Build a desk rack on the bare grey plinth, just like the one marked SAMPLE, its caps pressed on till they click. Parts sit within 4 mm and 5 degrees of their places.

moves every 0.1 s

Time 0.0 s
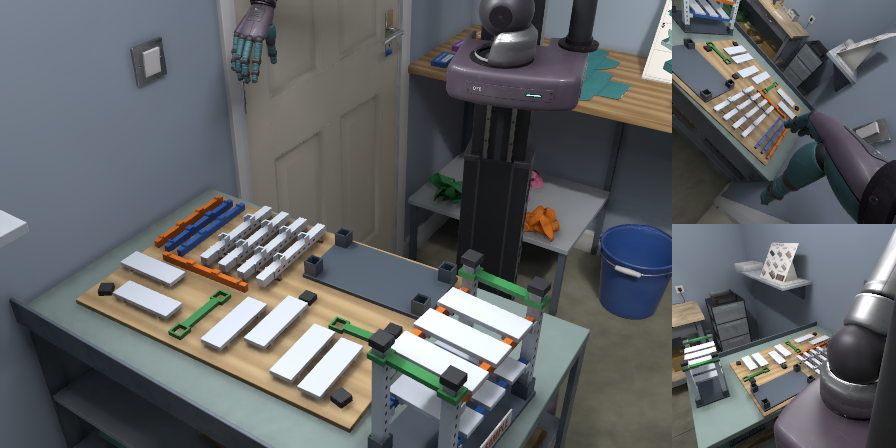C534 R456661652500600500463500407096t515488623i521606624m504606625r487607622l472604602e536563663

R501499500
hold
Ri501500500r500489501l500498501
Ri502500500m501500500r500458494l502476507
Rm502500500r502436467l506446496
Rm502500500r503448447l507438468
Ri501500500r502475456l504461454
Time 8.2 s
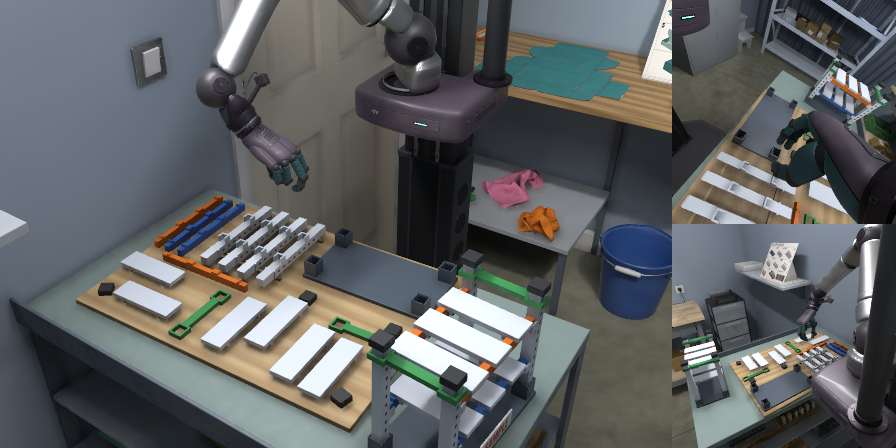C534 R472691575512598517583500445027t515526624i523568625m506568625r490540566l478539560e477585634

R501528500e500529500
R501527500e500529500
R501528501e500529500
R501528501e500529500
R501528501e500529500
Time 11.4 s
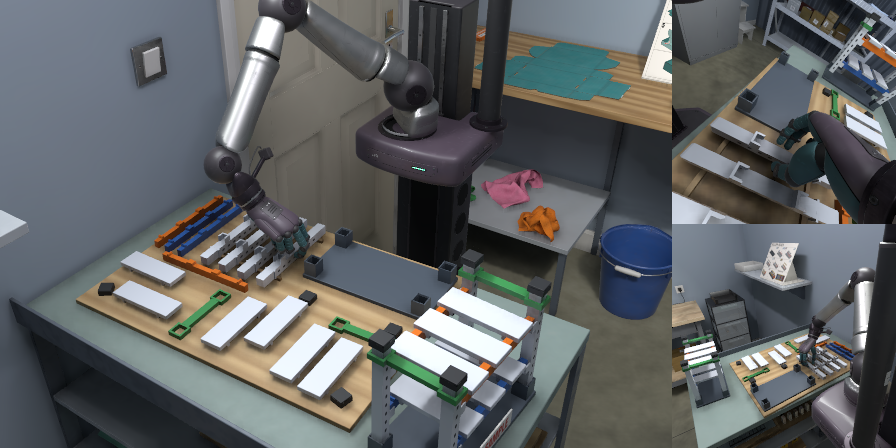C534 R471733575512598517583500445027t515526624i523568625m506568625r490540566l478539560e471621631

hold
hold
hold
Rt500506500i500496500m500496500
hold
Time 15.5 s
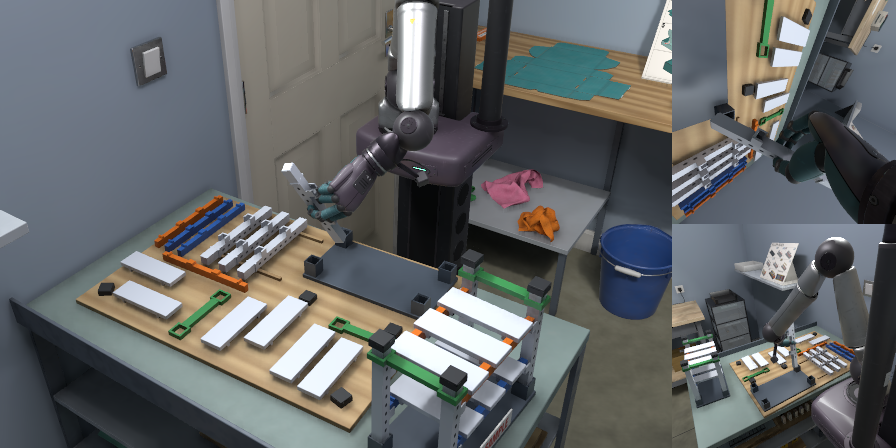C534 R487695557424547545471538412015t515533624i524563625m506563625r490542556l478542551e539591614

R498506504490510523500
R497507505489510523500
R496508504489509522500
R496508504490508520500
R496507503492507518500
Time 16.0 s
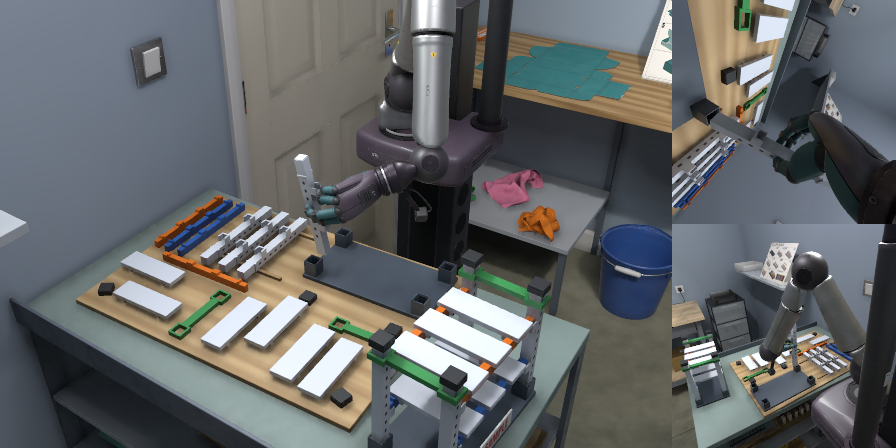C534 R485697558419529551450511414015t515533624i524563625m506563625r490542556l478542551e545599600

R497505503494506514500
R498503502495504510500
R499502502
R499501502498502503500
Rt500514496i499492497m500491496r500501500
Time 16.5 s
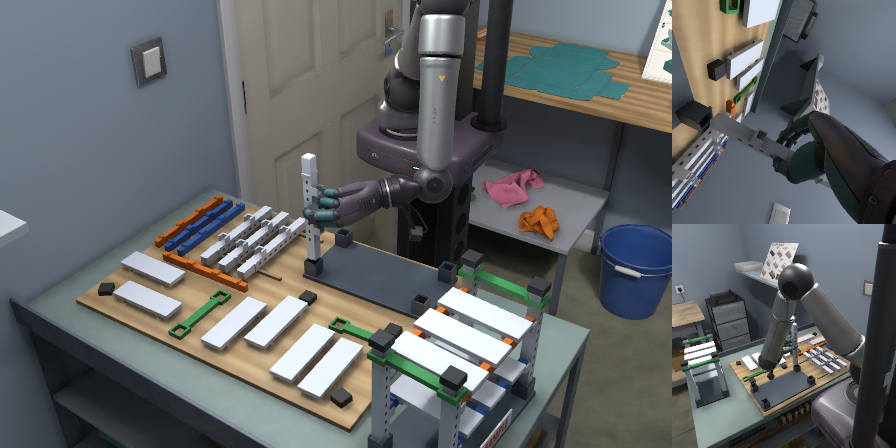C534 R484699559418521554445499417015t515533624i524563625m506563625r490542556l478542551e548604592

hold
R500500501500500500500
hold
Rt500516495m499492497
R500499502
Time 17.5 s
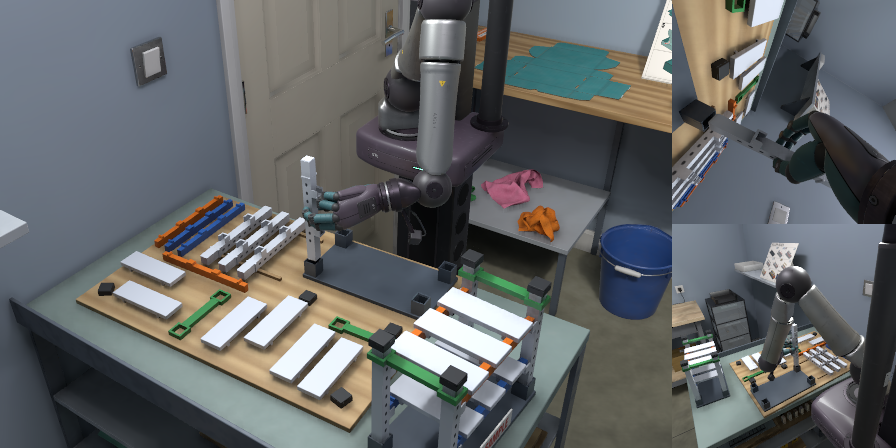C534 R484700559419519555444500417015t515532624i524562625m506562625r490543556l478542551e548606590

R500517502
R500520502
R500520501
R500518501
R500513501
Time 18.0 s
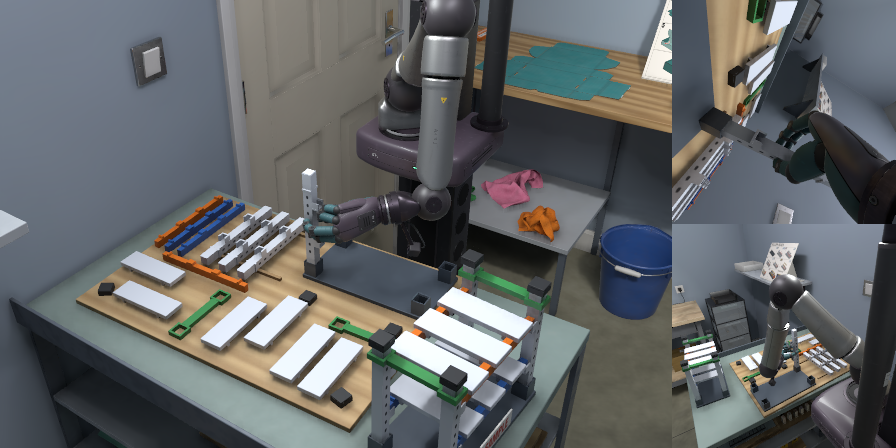C534 R484708559418519555444500417015t515532624i524562625m506562625r490543556l478542551e549612584

hold
hold
Rt502516495
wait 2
Rt501508498i499497499m500496498
Rt499500500i500500501m500499500
Rt500498500i500502500m500502500
Rt500496500i500504500m500504500
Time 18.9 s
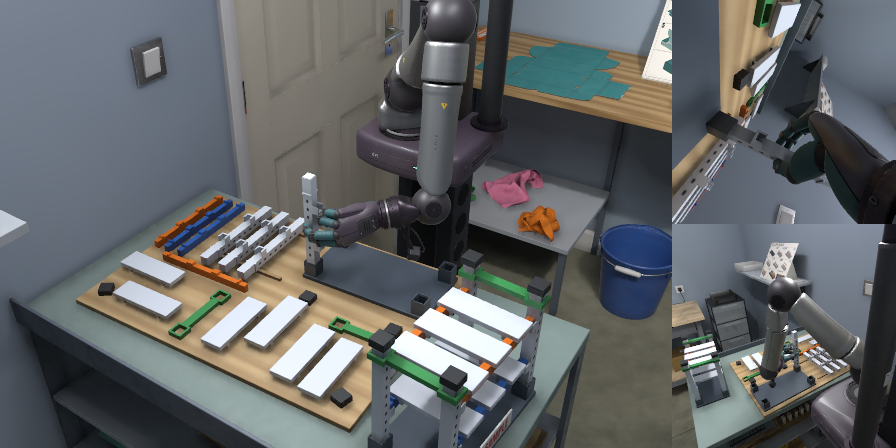C534 R484709559418519555444500417017t514531625i524563625m506563625r490543556l478542551e549613583

Rt501492500i500509500m500508500r500499502l500499501
Rt501492500i500507500r500497503l501498505
Rt501495500i500504500r500498506l500499504
Rr500499504l501498504
R504499499l501499504
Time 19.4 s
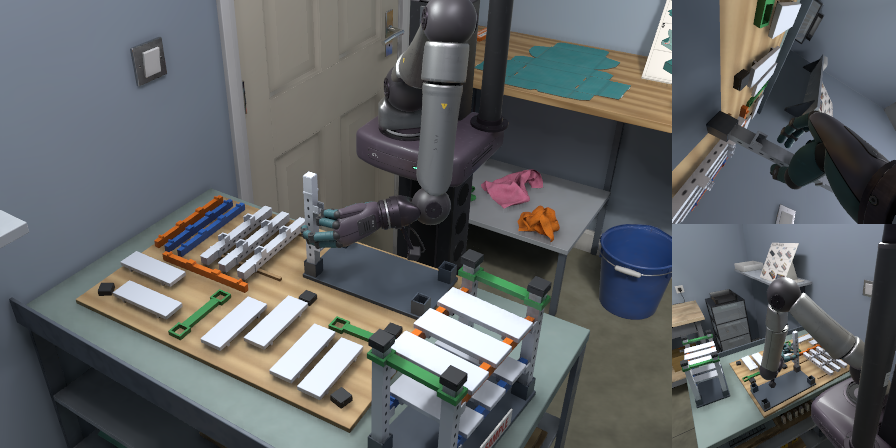C534 R484710559418519555444500417033t515522624i524571625m506571625r490540561l478540555e549613583

R511497494r500500502l501499504
R517495487499501500500t500504500m500499500r500500504
R521493479497503499500t501509498i500498500m500497499r500500503
R514492475494507499500t500503500i500500501m500499500r500500503l500500501
R500492474490512498500t500507498i500496499m500496499r500500499l500500499
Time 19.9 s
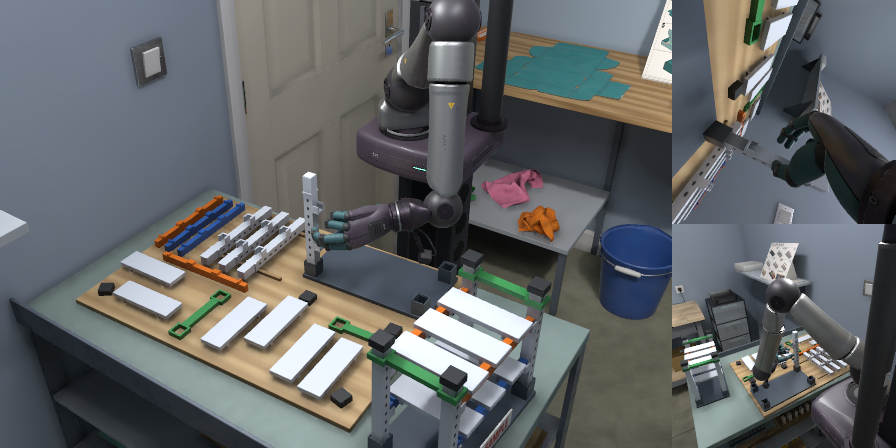C534 R489708555419520556443499418027t515528624i524570625m506569625r490540565l479539559e551613583

R486493476486516498500t500499500i500499500m500500501r500500501l500500501
R475495479484519498500t500506499i500496499m500497499r500500499l500500499
R468496484483520498500t500499500i500501500m500500501r500500501l500500501
R465499488483521497500t500505499i500497500m500497499r500500499l501501499
R462500494483521497500t500495502i500501501m500501501r500500501l501500501
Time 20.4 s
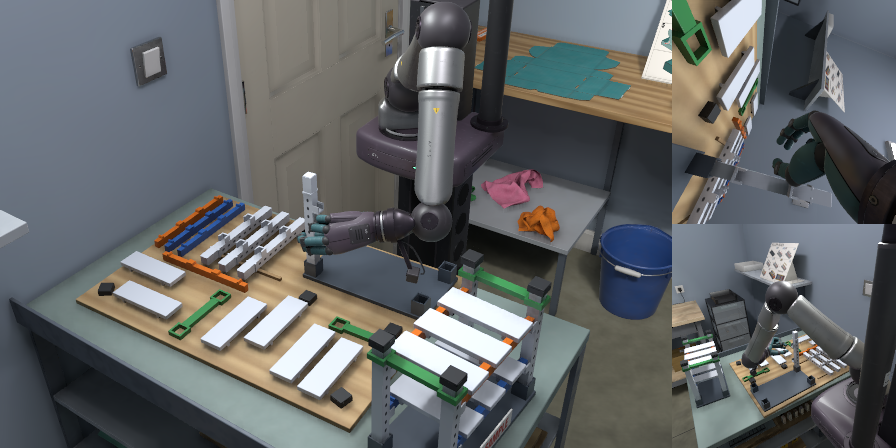C534 R482707546436535568424486436021t515531623i524567625m506567625r490540565l478539559e545617579

R460501500483521497500t500495501
R458503506484522497500
R458504512484522496500
R457504518484522496500
R458504523484522496500e466499504
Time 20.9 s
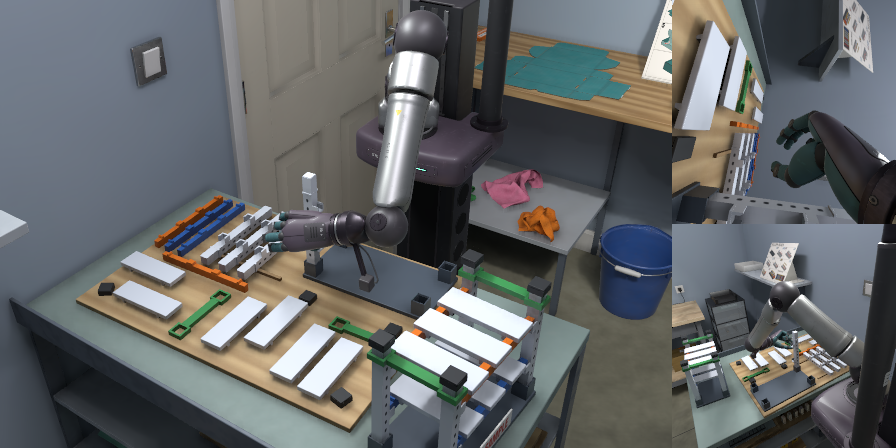C534 R469709547457551574410480462027t515526624i524568626m506568625r490540566l479539560e535619577

R458504529484522497500e466497508
R459504534484522497500e466495511
R461505539484522497500e468492514
R463504543483522497500
R466505546483521497500
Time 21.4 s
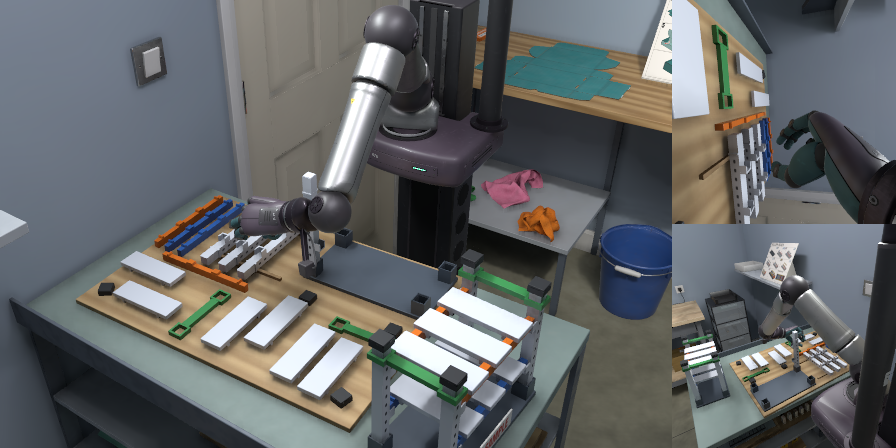C534 R453712559484570570402480497027t515526624i524568626m506568625r490540566l479539560e522617581

R469506549483521498500
R472507551483521498500
R476509552483522497500
R480512553483522497500
R484515554484522497500
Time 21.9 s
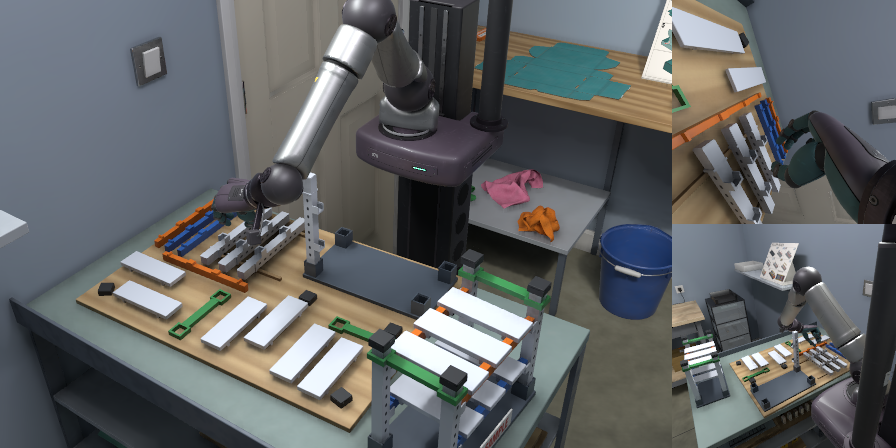C534 R444715576503583556404486526027t515526624i524568626m506568625r490540566l479539560e512612589

R488518551484521498500
R492519546486519498500
R495517537488516498500
R497513528491512498500
R498509519
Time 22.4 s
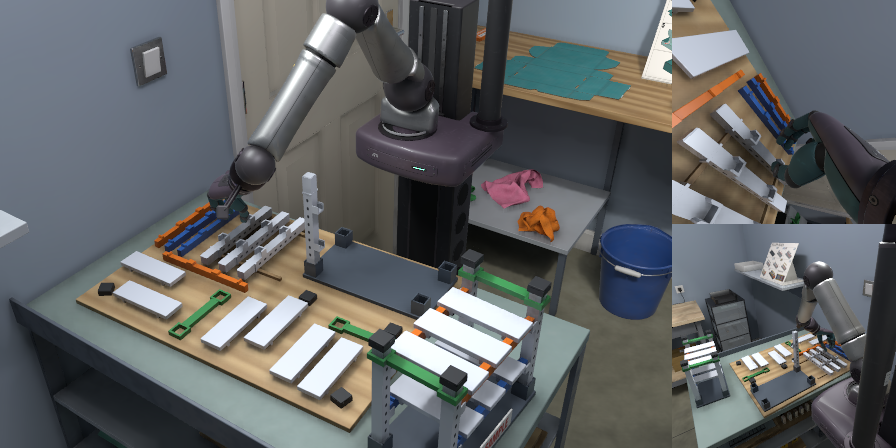C534 R440723593518592535415497552027t515526624i524568626m506568625r490540566l479539560e505609596

R499505511497504499500
R500502506499502500500
R500501503
hold
hold
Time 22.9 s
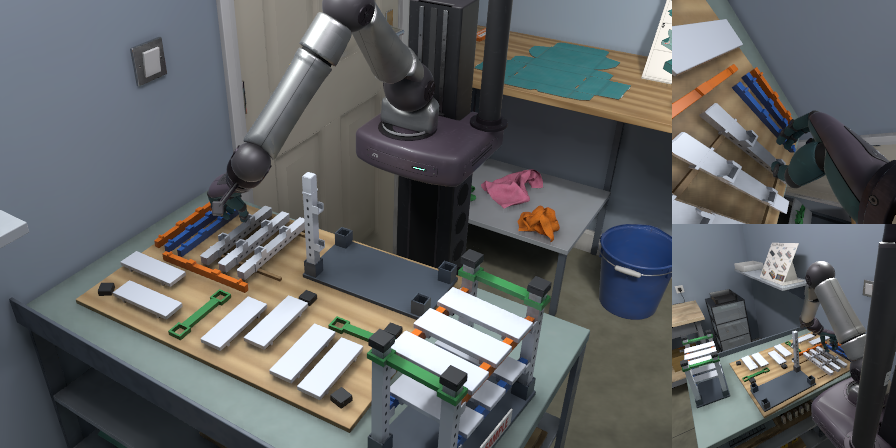C534 R439724596520593532417499556027t515526624i524568626m506568625r490540566l479539560e504609597

hold
R500507500e495504499
R500515500
R500522500
R500525500
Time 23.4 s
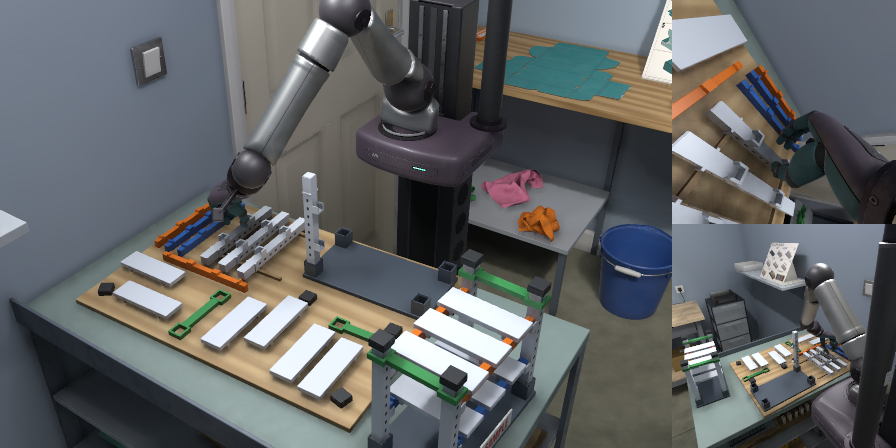C534 R439728595520592532417499556027t515526624i524568626m506568625r490540566l479539560e502611596

R501524500
R501521500499500500500
R501514501
hold
hold
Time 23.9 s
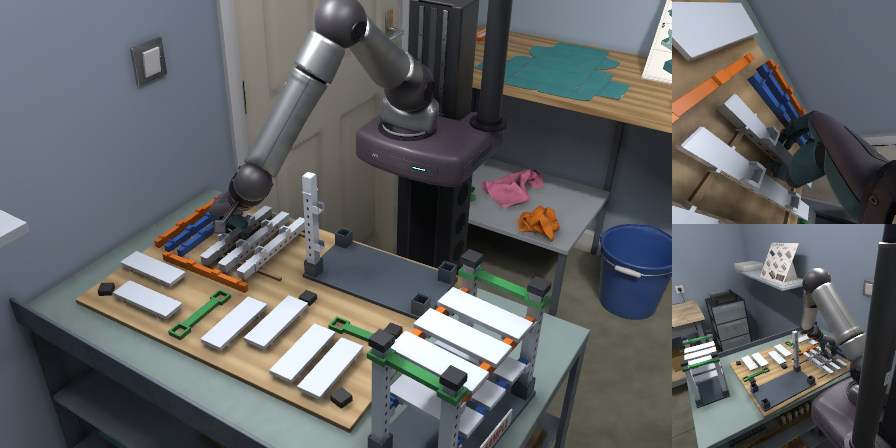C534 R439735595520593532417499556027t515526624i524568626m506568625r490540566l479539560e500616593

hold
hold
Rt500504501i500494500m500495500
hold
Rt500505500i500494500m500494500
Rt500506500i500494500m500494500
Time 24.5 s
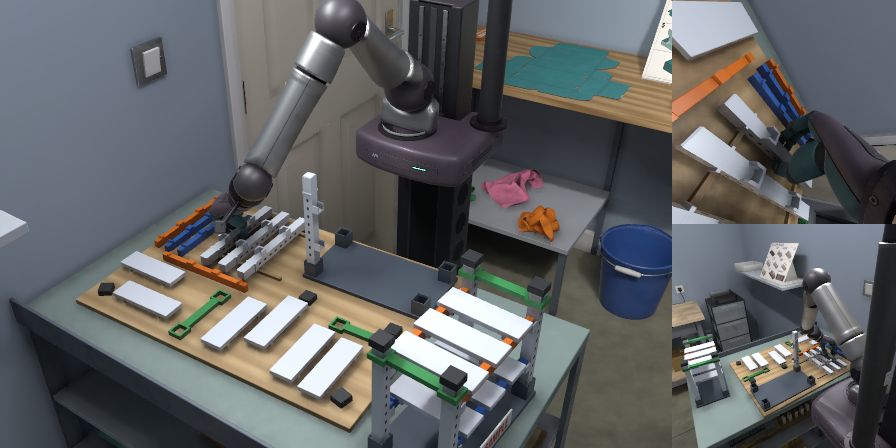C534 R439735595520593532417499556019t515529625i524563626m506563626r490540566l479539560e500616593

Rt500501500i500499500m500494500
Rt500505499i500497499m500498499
Rt501512496i499495498m500496497r500500498l500500498
Rt502519494i499492497m500494496r500500497
R500495501t501519494m499492496l501500497
R500486500i498490497m499491496r500500497
